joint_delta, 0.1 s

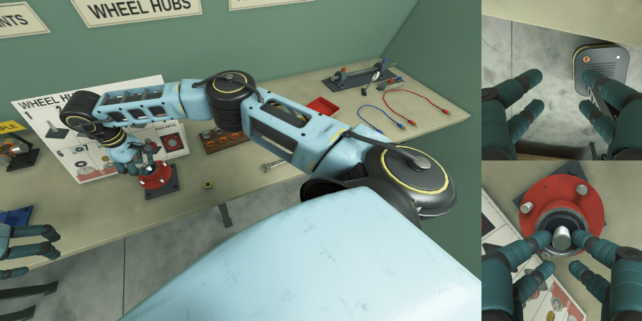R joints 87 -6 -93 56 -91 86 107, 507 78 115, 0 0 -100, -71 71 0, 18, tips 18 -17 130, 19 17 130, -19 15 130, -19 -15 130. L joints 130 82 -124 131 -82 91 -47, 357 302 187, 0 0 -100, -8 -100 0, 38, tips 19 27 131, 19 -27 131, -19 -27 131, -19 27 131. Torso joints 734. Base. Head -35 58. Camera 110 -37 569, 43 -30 -85, -57 -82 0

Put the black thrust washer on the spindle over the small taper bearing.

R501502501502500501501505t500497500i500503500m500504501r500496501 L499496501500502498504500i500500500m500500500r500500500 B500500500 E500500
